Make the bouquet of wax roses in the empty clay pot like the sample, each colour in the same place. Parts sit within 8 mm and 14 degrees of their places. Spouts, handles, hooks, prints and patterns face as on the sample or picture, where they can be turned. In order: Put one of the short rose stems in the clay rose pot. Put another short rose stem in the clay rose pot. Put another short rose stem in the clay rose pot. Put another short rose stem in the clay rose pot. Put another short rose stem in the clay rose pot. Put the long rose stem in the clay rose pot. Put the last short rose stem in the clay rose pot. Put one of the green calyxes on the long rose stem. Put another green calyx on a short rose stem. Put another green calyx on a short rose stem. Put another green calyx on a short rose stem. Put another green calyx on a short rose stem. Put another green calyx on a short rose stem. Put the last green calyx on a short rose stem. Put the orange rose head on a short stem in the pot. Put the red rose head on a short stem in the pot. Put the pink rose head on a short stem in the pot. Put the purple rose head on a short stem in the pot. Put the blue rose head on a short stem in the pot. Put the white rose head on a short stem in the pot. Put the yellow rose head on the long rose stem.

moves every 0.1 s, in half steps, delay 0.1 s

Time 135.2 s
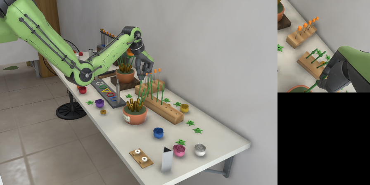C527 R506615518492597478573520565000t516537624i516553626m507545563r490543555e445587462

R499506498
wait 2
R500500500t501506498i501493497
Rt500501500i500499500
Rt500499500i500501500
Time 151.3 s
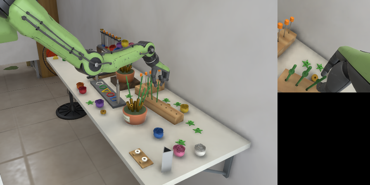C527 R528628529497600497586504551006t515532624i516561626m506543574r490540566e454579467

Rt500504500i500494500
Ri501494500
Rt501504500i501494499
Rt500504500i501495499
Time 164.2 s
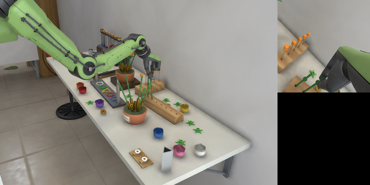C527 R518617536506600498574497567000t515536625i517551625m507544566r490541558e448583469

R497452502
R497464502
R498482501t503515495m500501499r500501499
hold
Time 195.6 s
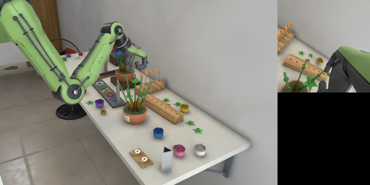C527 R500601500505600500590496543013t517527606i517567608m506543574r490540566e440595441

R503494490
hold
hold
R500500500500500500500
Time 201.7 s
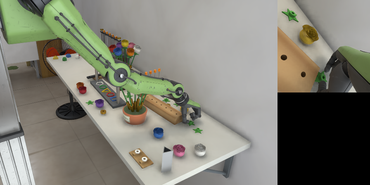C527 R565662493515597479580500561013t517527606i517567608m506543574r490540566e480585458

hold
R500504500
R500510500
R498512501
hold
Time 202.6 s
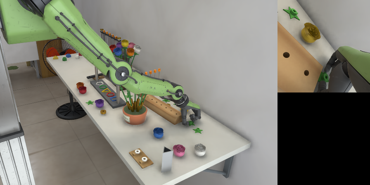C527 R565664493515597479580500561013t517527606i517567607m506543574r490540566e481584459

hold
Rt500504500i500496500
Rt500505500i500495500
hold
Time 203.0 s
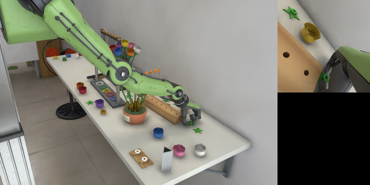C527 R565664493515597479580500561009t518529606i518564608m506543574r490540566e481584459

Ri501495500
Ri501495500
Rt500499499i500498499
Rt500502498i500497498m500500498r500500498
Rt501505497i501496497m500500497r500500497
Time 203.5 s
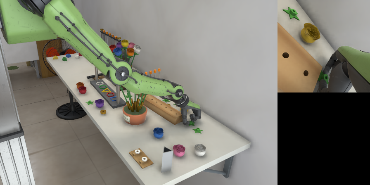C527 R565664493516597479580500561007t517530607i518561608m506543574r490540566e481584459

Rm500500497
Rt500506497i501493497m500500497r500500497
Rm500500497r500500497
Rm500500497
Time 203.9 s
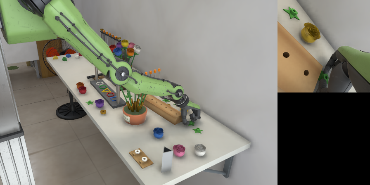C527 R565664493515597479580500561007t518531606i518562608m506543571r490540563e481584459

Rm500500497r500501497
R500496500
R500482500m500500497r500501497
R502464496
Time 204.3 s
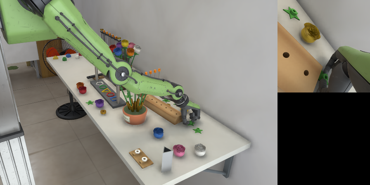C527 R565664493515597479580500561006t518531606i518562608m506543567r490541559e481584458

R508434481496504501500
R509406470491504502500t500505498m500501498r500501498
R494388477491504505500
R472386494492504509500
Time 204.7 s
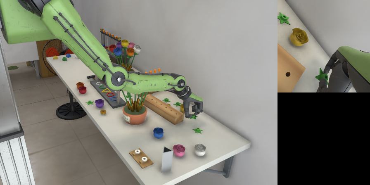C527 R567650490515596476581502559006t518531606i518562608m506543565r490542557e478587453

R451392513495502514500
R435402528498500514500
R421416539501498517500
R412426543503498520500
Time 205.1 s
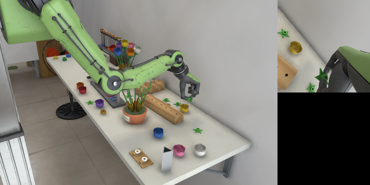C527 R555625492506596473581512558007t518531606i518562608m506544563r490543556e473591452

R406436545504498522500
R402446546506498523500
R402458541506498523500
R409470530504496522500
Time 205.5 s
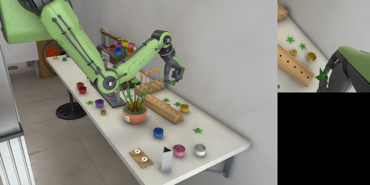C527 R537613499493597476578521560007t518531607i518562608m506544563r490543556e469592458

R431488518504496518500
R452504510501498512500
R475508504501500507500
hold
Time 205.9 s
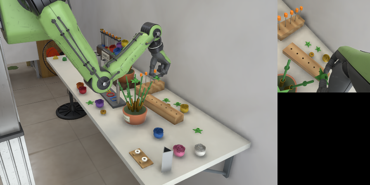C527 R520610503482596478573528562007t518531607i518562608m506544563r490543556e462594462

hold
hold
hold
hold
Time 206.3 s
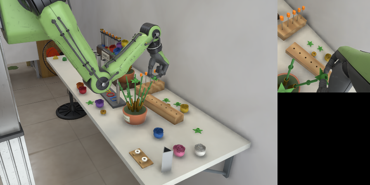C527 R520610503481596478573529562007t518531607i518562608m506544563r490543556e462594463

R498502501500498500500
R496504501498496501500
R493506501497494502500
R493508501498494501500
R494510499498496501500
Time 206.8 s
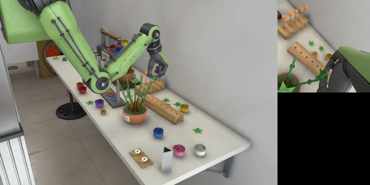C527 R519611503481595476571531564007t518531607i518562608m506544563r490543556e461594463

R496510498498496501500
R497508500
R496508501
R496510501
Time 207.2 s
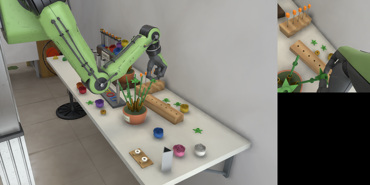C527 R518613503481595475569531565007t518531607i518562608m506544563r490543556e460595463

R496510501
R494510499502498499500
R494510499
R496510501
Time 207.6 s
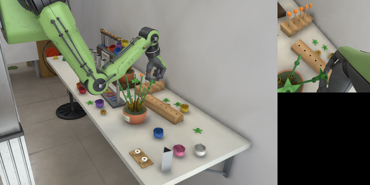C527 R517615503481595475569531565007t518531607i518562608m506544563r490543556e459595462

R496510501
R496510501
R497510500
R496510498500498500500
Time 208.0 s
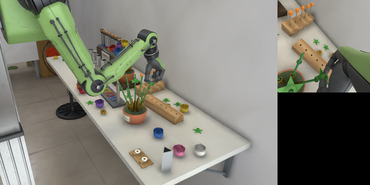C527 R516618503481595475569531566007t518531607i518562608m506544563r490543556e457596461

R494510499
R496508501
R496508501
R496510501
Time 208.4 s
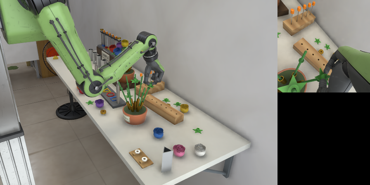C527 R515619503481595475568531566007t518531607i518562608m506544563r490543556e456597461

R496510501
R496508501500498500500
hold
R497504500
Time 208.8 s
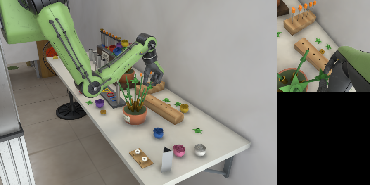C527 R515621503482595475568530567007t518531607i518561608m506544562r490543556e454597461

R500500500
hold
hold
hold
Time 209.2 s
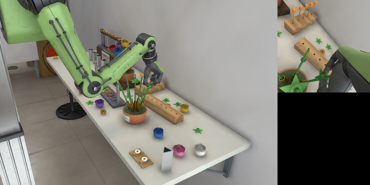C527 R515621503482595475568531567007t518531607i518561608m506544563r490543556e454597461

hold
hold
R499502498500502500500
R499504496
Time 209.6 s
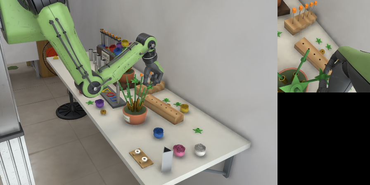C527 R515621503481595475568531567007t518531607i518561608m506544563r490543556e454597461

hold
R499504498
R500500500
hold
hold
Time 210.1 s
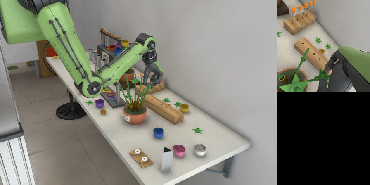C527 R515621503481595475568531566007t518531607i518561608m506544563r490543556e454597460

hold
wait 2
Rt500504498i501495497
Rt500501500i500499500
Rt500499500i500501500
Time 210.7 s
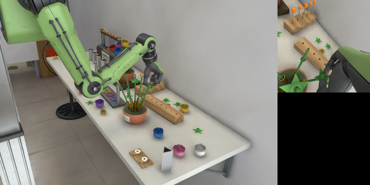C527 R515621503481595475568531566007t518531607i518561608m506544563r490543556e454597460

Rt500497501i500503500
Rt500496500i500504500
hold
R500500503
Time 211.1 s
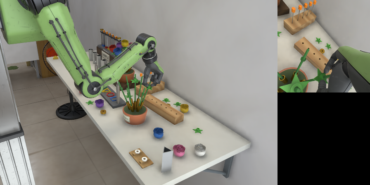C527 R515621503481595475568531566012t518528607i518564608m506544563r490543556e454597460

hold
hold
R500500500i500501500m500500502r500499503
Rt499501500m500500506r500499505
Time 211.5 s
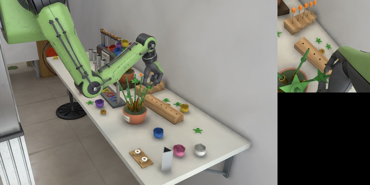C527 R515621503481595475568531567013t518527607i518566608m506544563r490542556e454597460

Rr500499505
Rm500499506r500499505
R502494499r500499503
R510474500
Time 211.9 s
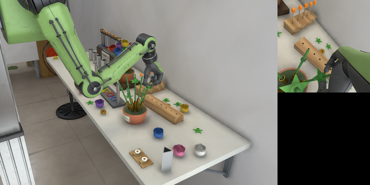C527 R515621503481595475568531567012t517528607i518566608m506544570r490541562e454597460

R518456501499504498500t500499500r500500501
R530450499499506498500m500500502r500500502
R545460493498510494500
R572486479499516486500m500500502r500500502
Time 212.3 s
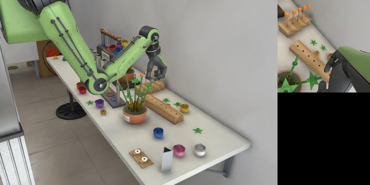C527 R520612503482595475571530564013t517527607i518566608m506543572r490541564e460595462

R593516466501524482500
R599544458502530483500m500500501r500500501
R596564458503532485500
R588578457507534487500
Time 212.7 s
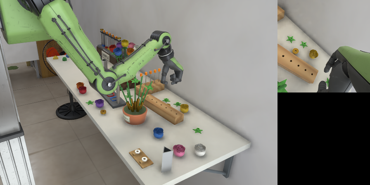C527 R542620495489597479586520547013t517527607i518566608m506543574r490540565e470592454

R582586456510536490500
R577590453513536490500
R572588449515536486500
R566578448516532485500
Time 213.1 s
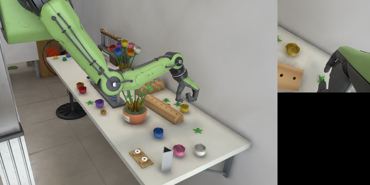C527 R557636488491599488596512527013t517527607i518566608m506543574r490540566e474590449

R556564451515526486500
R542544460511520489500
R529528472508512491500
R516512485505506494500
